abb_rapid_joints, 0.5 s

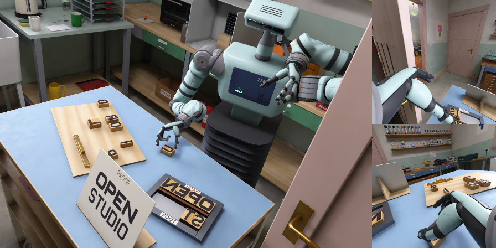R joints 5 21 -28 138 0 -101 146, 437 -193 49, 75 34 -57, 41 -91 1, 39, tips 13 4 105, 12 74 105, 5 37 62. L joints 119 76 -64 129 -142 107 -78, 458 121 412, 52 -51 -69, -76 -64 -10, 81, tips 13 10 103, 18 -89 104, 3 -89 105. Torso joints 237. Base. Camera 1283 205 771, -78 -31 -55, -45 88 15
T_ROB_R: MoveAbsJ [5.3,21.2,-28.0,137.7,-0.4,-101.1,146.3], vmax, fine, tool0;
T_ROB_R: g_MoveTo 39.2;
T_ROB_R: Set_thumb [12.8,3.7,104.5];
T_ROB_R: Set_index [12.3,74.5,105.3];
T_ROB_R: Set_middle [5.4,36.6,62.2];
T_ROB_L: MoveAbsJ [119.2,75.6,-64.2,129.5,-142.5,106.7,-77.6], vmax, fine, tool0;
T_ROB_L: g_MoveTo 80.6;
T_ROB_L: Set_thumb [12.6,10.3,103.3];
T_ROB_L: Set_index [17.8,-89.0,104.3];
T_ROB_L: Set_middle [3.4,-89.5,105.3];
Set_torso [237.0];
Set_base [0.0,0.0,0.0];

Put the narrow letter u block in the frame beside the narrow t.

T_ROB_R: MoveAbsJ [4.8,42.5,-23.0,138.7,16.3,-76.7,137.1], vmax, fine, tool0;
T_ROB_R: Set_thumb [12.8,4.4,104.5];
T_ROB_R: Set_index [12.3,73.8,105.3];
T_ROB_R: Set_middle [5.4,36.7,62.3];
T_ROB_L: MoveAbsJ [119.0,75.6,-64.3,129.5,-142.6,106.7,-77.5], vmax, fine, tool0;
Set_base [0.0,0.1,0.0];
